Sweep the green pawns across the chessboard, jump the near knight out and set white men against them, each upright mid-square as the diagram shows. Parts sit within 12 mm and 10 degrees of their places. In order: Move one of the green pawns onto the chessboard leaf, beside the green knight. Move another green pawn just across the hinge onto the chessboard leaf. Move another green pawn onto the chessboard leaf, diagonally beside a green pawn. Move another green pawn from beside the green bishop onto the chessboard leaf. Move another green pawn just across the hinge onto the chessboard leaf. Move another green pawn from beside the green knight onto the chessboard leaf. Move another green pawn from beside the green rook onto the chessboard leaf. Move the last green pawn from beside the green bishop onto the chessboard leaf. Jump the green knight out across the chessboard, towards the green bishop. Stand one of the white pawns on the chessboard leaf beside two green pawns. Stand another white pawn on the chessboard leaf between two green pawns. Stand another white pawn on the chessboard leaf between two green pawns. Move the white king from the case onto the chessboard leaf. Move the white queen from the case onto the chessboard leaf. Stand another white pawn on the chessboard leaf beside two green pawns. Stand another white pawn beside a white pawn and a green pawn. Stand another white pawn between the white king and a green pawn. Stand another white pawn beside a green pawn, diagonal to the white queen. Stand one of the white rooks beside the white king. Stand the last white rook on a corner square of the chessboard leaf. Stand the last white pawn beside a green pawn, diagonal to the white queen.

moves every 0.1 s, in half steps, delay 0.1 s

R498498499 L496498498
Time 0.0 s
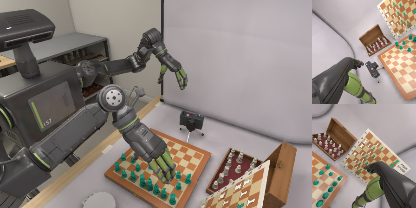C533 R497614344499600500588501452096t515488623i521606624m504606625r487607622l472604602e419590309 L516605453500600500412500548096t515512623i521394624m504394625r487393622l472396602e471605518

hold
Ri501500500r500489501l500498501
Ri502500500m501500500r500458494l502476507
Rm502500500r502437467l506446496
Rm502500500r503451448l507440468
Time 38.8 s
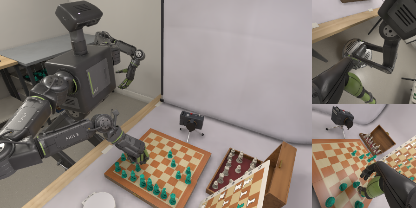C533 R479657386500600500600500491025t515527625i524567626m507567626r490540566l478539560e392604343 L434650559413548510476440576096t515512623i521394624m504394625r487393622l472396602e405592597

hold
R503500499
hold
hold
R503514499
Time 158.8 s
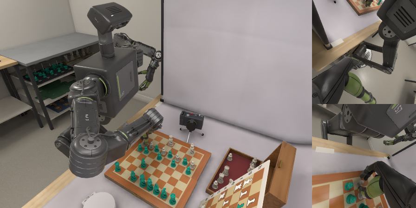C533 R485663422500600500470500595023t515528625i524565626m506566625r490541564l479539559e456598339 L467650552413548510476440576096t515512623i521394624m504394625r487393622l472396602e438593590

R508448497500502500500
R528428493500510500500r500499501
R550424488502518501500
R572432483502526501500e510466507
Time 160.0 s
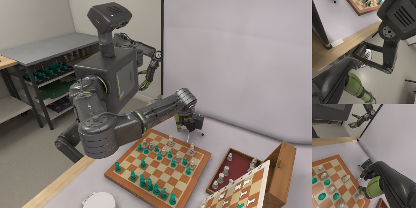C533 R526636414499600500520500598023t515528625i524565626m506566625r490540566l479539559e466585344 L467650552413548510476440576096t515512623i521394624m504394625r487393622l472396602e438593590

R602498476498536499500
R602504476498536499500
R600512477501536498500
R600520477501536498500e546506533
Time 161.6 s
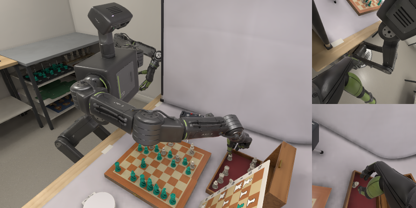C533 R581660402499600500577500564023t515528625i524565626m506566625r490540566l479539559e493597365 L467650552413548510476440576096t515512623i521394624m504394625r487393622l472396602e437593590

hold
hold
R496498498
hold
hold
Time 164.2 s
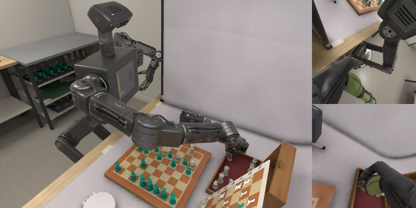C533 R580667403500600500577500564003t515538624i524555626m506559625r490540563l479539557e493600365 L467650552413548510476440576096t515512623i521394624m504394625r487393622l472396602e438592590

R487438498500508500500r500500497e486450482 Le500498500
R470432497500516500500r500500497l500500498e475432473
R453436497500526500500
R439450498502532501500r500501498l500501498
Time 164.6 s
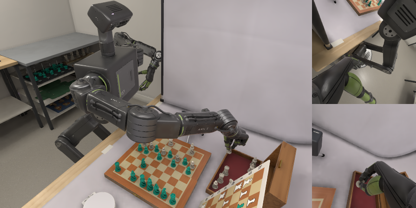C533 R576654402500600499582500557003t515538624i524554625m506558625r490540560l479540554e490590361 L467650552413548510476440576096t515512623i521394624m504394625r487393622l472396602e438591590

R434464499502534501500
R436472498502534501500
R436478498502534501500t500506499r500501499
R436484498501536503500e461466484
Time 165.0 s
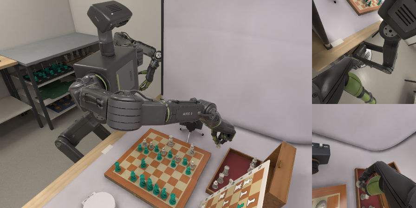C533 R562647402501600500594500535003t515538624i524554625m506558625r490541558l479541553e480575355 L467650552413548510476440576096t515512623i521394624m504394625r487393622l472396602e438591590

R437488497501536503500e463484480
R440490496502536501500e467488482
R439494498502536501500e471488486
R437502497501536503500
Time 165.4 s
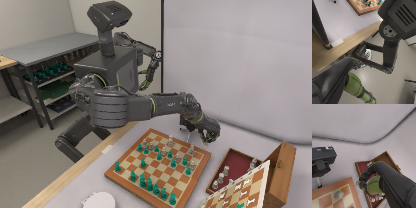C533 R549644402500600500600500510003t515538625i523554625m506559626r490542558l479541552e472569351 L467650552413548510476440576096t515512623i521394624m504394625r487393622l472396602e438591590

R439508498499534502500
R444520497500532500500
R450540498502530501500
R463552498501520503500
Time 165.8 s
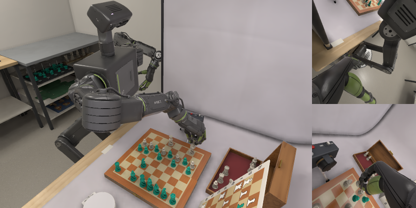C533 R536647401501600500599499485003t515538625i523554625m506559626r490542558l479541552e467570348 L467650552413548510476440576096t515512623i521394624m504394625r487393622l472396602e438592590

R484552497499510502500e517522501
R496538498
R502518501
Rt499506498i500498499m500494497r500501499
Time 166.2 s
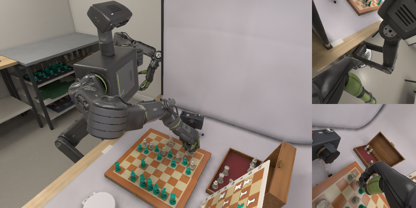C533 R532657401500600500597500478003t515538625i523554625m506559626r490542558l479541552e470575348 L467650552413548510476440576096t515512623i521394624m504394625r487393622l472396602e438592590

R501498498
hold
R502506496
R504518497
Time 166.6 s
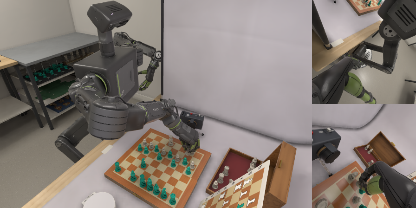C533 R532657401500600500598500478003t514538625i524553625m506559626r490543557l479541552e470575348 L467650552413548510476440576096t515512623i521394624m504394625r487393622l472396602e438592590

R504526497t500506498i499500500
R501526498
R501520498
R501514498
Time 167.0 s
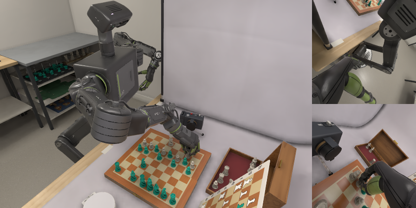C533 R533662401500600500598500478003t514538624i523554625m506559626r490543557l479541552e472578348 L467650552413548510476440576096t515512623i521394624m504394625r487393622l472396602e438592590

R501508498t500503499m500497499
Rt500500501m500499500
Rt500498500i500502500m500502500
Rt500496500i500505500m500505500
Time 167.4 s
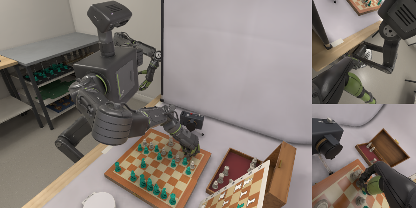C533 R533663401500600500598500478004t514537625i523554625m506559626r490543557l479541552e472580348 L467650552413548510476440576096t515512623i521394624m504394625r487393622l472396602e438592590

Rt500491499i501511500m500510500r500500502l500500502
Rt501491500i500511500m500509500r500498503l500500503
Rt501495500i500506501m500502500r500497504l500499503
Ri500502500r500499503l500500503
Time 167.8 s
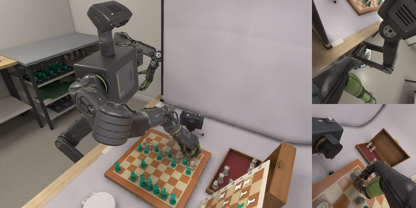C533 R533664401500600500598500478023t514528625i523565625m506568625r490541560l478541555e472580348 L467650552413548510476440576096t515512623i521394624m504394625r487393622l472396602e438592590

Rr500500502l500500502
Rm500499500r500500502l500500502
Rr500500502
Rr500500502
Rr500500502l500500501
R499488497r500500502
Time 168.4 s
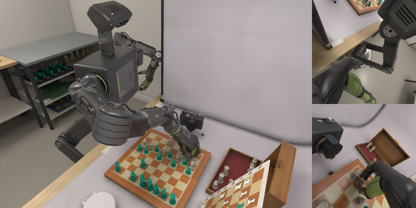C533 R533663401500600500598500478023t515528625i523566625m506566626r490540564l478540558e472580348 L467650552413548510476440576096t515512623i521394624m504394625r487393622l472396602e438592590

R500468496l501499502
R511454481l501499501e479466497
R530456457e471472491
R542468436e465500481
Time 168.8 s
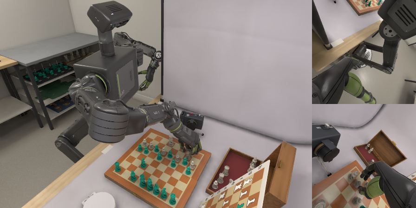C533 R534658400500600500598500478023t515528625i523566625m506566626r490540566l479539560e470576347 L467650552413548510476440576096t515512623i521394624m504394625r487393622l472396602e438592590

R550480424e469512481
R551494420
R554500419
R550510424
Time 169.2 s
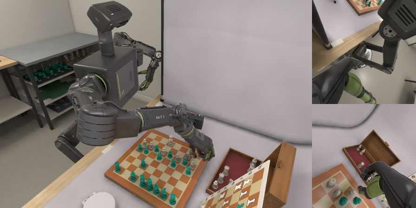C533 R544653385499600500598501478023t515528625i523566625m506566626r490540566l479539559e464577344 L467650552413548510476440576096t515512623i521394624m504394625r487393622l472396602e438592590

R544516430
R536524444e506528496
R524528463e506532496
R512524479
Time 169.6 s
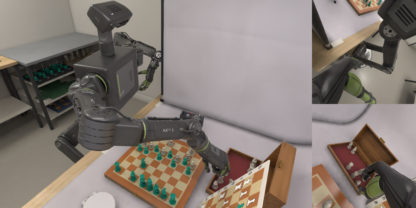C533 R553657371499600500598501478023t515528625i523566625m506566626r490540566l479539559e465581344 L467650552413548510476440576096t515512623i521394624m504394625r487393622l472396602e438591590

hold
R501500498
hold
hold
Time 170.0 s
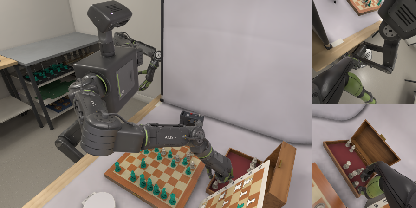C533 R555660368500600500598500478023t515528625i523566625m506566626r490540566l479539559e465583344 L467650552413548510476440576096t515512623i521394624m504394625r487393622l472396602e438591590

hold
R502512501
R502524501
R503530499
R501530498
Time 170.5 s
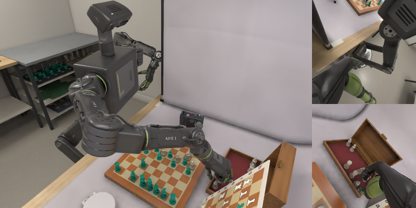C533 R555662368500600500598500478023t515528625i523566625m506566626r490540566l479539559e466585344 L467650552413548510476440576096t515512623i521394624m504394625r487393622l472396602e438591590

R501524498
R500516500
hold
R500502500
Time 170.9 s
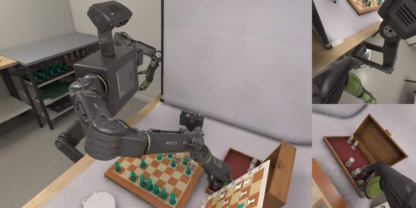C533 R555668368500600500598500478023t515528625i523566625m506566626r490540566l479539559e467588344 L467650552413548510476440576096t515512623i521394624m504394625r487393622l472396602e438591590

hold
Rt500506500i500496501m500494500
hold
Rt500506500i500495500m500494500
Rt500506500i500493500m500494500
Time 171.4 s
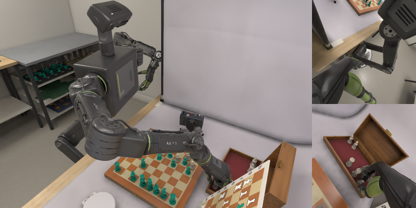C533 R555668368500600500598500478016t515531625i524563626m506561626r490540566l479539559e467588344 L467650552413548510476440576096t515512623i521394624m504394625r487393622l472396602e438591590

Rt500506500i500493500m500494500
Rt500506499i500493499m500494499
Rt500503499i500494499
Rt501507498i499497499r500500499l500500499
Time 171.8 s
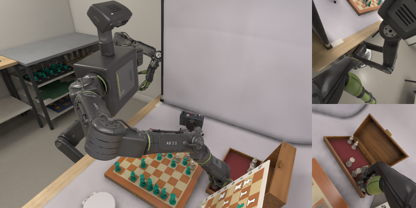C533 R555668368500600500598500478005t515535625i524556626m507555626r490540566l479539559e467588344 L467650552413548510476440576096t515512623i521394624m504394625r487393622l472396602e438591590

Rt501510497i499497499m499497498r500500497l500500497
hold
R501494498t501510497i499496498m500496498r500500497l501500497
R501480498i499495498r500500497
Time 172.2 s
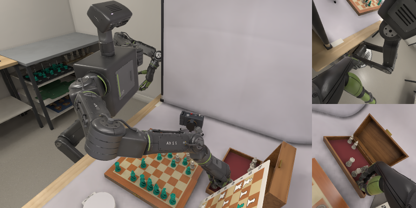C533 R555668368500600500598500478003t515537625i524555626m506555625r490540563l479539557e467588344 L467650552413548510476440576096t515512623i521394624m504394625r487393622l472396602e438591590

R497456501l500501498e490476497
R492436507500502500500r500500497l500500498e486466498
R479430525500508500500e483462499
R459438549500516500500m499495498r499501498l500501498e481468498
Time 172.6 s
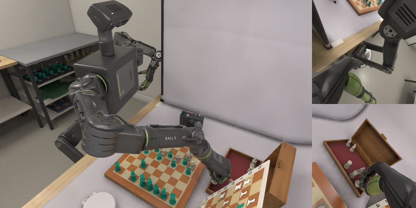C533 R554660369500600500597500477003t515537624i524556626m507555626r491540560l479540554e465583343 L467650552413548510476440576096t515512623i521394624m504394625r487393622l472396602e438591590

R443450564500522500500e488472501
R437466572502526501500e501474507
R435482575502528501500i498494498r500501499
R433492579499528502500
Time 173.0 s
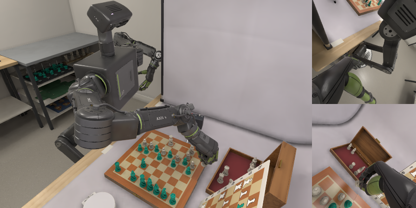C533 R543649381500600500593500463002t515538624i524556626m506554626r490541558l479541553e463577344 L467650552413548510476440576096t515512623i521394624m504394625r487393622l472396602e438592590

R433500581499528502500
R433508581502528501500e556488536
R435518575502528501500
R439526568501526503500
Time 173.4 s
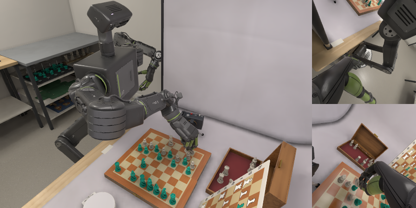C533 R529648398501600500583500445002t515538624i524556626m506554625r490542558l479541552e471575349 L467650552413548510476440576096t515512623i521394624m504394625r487393622l472396602e438592590

R452534555501520503500
R470540535501512503500
R485532517
R496516505500502500500
